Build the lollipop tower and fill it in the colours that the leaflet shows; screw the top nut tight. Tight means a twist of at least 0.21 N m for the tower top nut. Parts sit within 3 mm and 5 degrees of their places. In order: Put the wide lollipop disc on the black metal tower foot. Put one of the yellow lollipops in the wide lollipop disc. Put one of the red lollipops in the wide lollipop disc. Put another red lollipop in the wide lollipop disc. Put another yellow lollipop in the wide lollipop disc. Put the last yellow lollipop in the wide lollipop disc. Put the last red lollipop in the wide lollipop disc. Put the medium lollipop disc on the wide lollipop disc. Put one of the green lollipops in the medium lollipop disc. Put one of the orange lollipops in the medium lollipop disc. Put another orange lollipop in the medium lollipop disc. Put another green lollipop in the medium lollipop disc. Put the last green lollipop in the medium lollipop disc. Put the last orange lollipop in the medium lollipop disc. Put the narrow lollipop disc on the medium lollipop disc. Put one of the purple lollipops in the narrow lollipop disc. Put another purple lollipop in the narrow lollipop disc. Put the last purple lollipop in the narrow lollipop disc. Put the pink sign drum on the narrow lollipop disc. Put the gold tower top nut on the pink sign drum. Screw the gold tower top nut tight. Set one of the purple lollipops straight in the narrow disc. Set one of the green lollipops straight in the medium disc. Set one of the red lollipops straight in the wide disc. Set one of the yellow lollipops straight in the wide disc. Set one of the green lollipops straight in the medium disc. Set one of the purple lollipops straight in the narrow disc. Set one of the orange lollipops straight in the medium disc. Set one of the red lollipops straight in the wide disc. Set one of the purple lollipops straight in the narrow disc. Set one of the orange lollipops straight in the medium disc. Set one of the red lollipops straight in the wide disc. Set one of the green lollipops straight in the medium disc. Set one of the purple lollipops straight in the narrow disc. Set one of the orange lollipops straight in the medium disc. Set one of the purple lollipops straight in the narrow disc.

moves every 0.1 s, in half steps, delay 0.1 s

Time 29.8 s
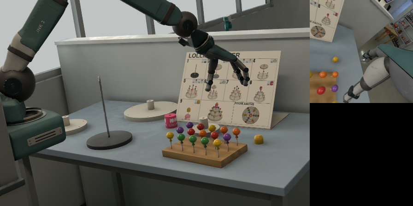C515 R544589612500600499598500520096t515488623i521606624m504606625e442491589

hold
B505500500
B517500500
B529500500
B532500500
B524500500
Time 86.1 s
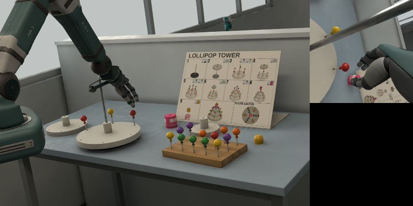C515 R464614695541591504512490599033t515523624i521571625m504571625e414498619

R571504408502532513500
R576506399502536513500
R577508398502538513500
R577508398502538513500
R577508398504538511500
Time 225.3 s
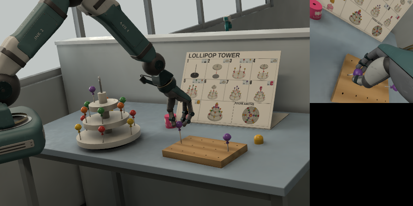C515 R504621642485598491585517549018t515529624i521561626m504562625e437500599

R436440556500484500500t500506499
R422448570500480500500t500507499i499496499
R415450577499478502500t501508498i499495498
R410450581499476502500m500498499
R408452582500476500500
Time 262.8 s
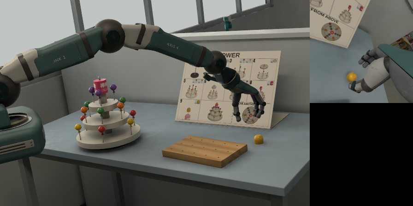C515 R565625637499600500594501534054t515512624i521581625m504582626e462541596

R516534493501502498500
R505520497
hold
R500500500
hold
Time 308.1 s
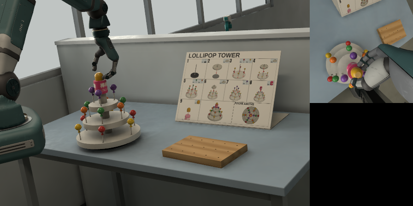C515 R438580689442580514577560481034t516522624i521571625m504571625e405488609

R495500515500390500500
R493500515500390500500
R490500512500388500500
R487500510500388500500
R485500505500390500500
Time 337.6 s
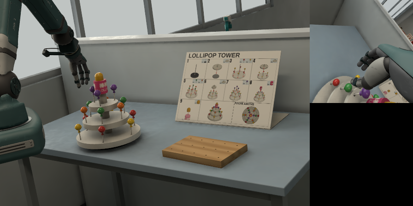C515 R417589705500600501526499596033t515522625i521571625m504571625e394484608

R603474512500518500500
R620490508500520500500
R618498488500522500500
R608500461500522500500
R589500427500522500500
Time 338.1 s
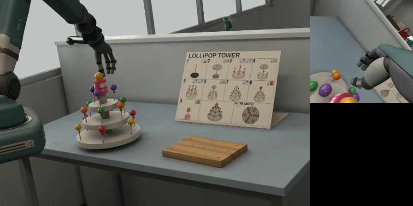C515 R444584704500600500543500590034t515522625i521571625m504571625e401486608

R568500400500520500500
R550506390501518498500
R539516394498516499500
R529538411498514499500
R521566439500510500500
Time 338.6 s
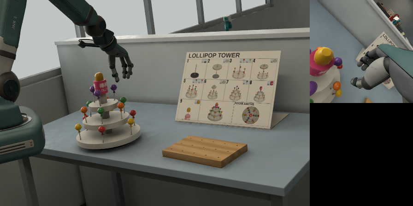C515 R458586679500600501559499581034t515522625i521571625m504571625e403481597

R513592464497506500500
R507608485
R504604495500500500500
R503586497
R500566497
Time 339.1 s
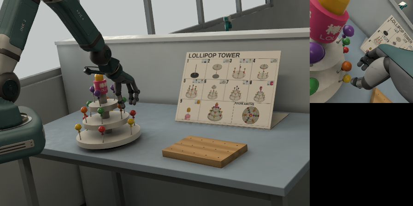C515 R460611673500600500562500579034t515522625i521571625m504571625e411487604

R501554498
R500546500
R500540500
R500528500
hold
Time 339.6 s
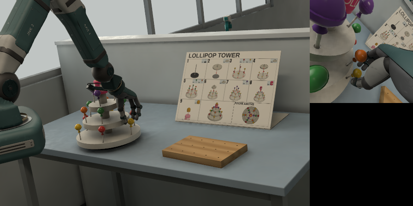C515 R460624673500600500562500579034t515522625i521571625m504571625e418495613

hold
hold
R498500499500500500500
Rt500506500i500496500m500496501
hold
Rt500506500i500495500m500496500
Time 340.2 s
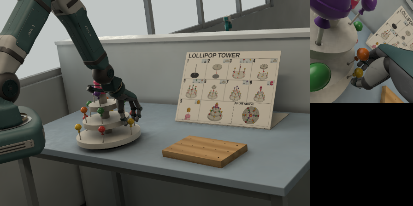C515 R460625673500600500562500579032t515523625i521571625m504570625e418496613

Rt500501500i499500500m500499500
Rt500503499i500499499m500498499
Rt500501500i500498500m500498500
Rt500502500i500498500m500499500
Rt500501500
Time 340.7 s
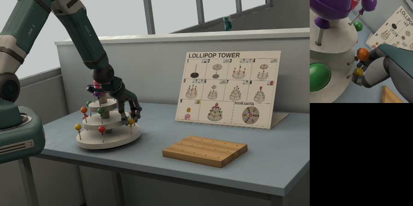C515 R460625673500600500562500579022t515529624i521567625m504566625e418496613

Rt500502500i500499500m500499500
R497498500
R493498499
R491498498500498500500t500502500i500498500
R491500498m500499500
R494500500t500502499
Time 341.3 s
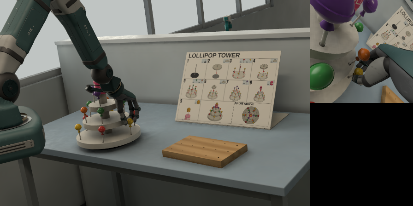C515 R459625672500600500561500579021t515530625i521565625m504565625e418495613

R497502500
hold
R498504499i500499500
Rt500501500
hold
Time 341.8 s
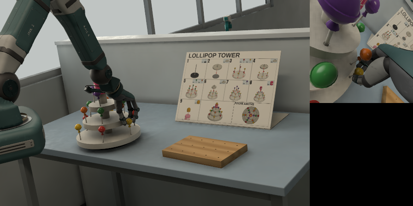C515 R458625672500600500561500579020t515530624i521565625m504565626e418496613

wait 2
Rt500501500i500501500
Rt500498500i500503500m500502500
Rt500496500i500505500m500505500
Rt500493500i500506500m500507500
Rm500505500
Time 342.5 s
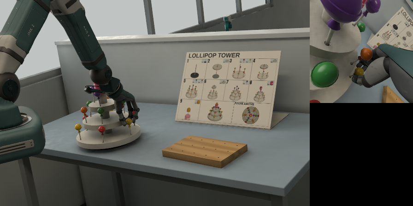C515 R458626672500600500561500579023t515528624i521567626m504566626e418496614

Ri500502500
hold
R500490500
R500476500
R500452500
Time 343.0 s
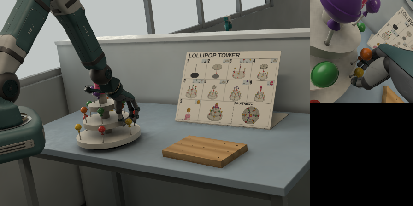C515 R458625672500600500561500579033t515523624i521571626m504571626e417495613

R500428500
R500418500
R500422503497498500500
R498440514490492502500
R498462530480484504500
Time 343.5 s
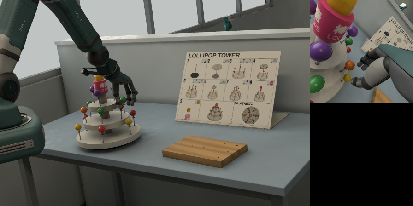C515 R458607673500600500560500580033t515523624i521571626m504571626e410486603

R495480546472476508500
R493488560464470511500
R492490564461464511500
R491492566460462513500
R489492567461462514500
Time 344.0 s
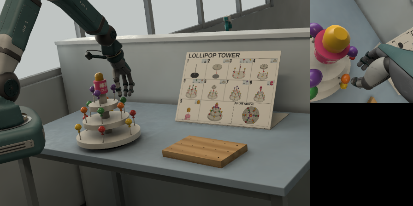C515 R457601684496596472539527588033t515523624i521571626m504571626e412491611

R489492567463462516500
R491494563464464517500
R493494557467468517500
R493496544475474513500
R495500527485484508500
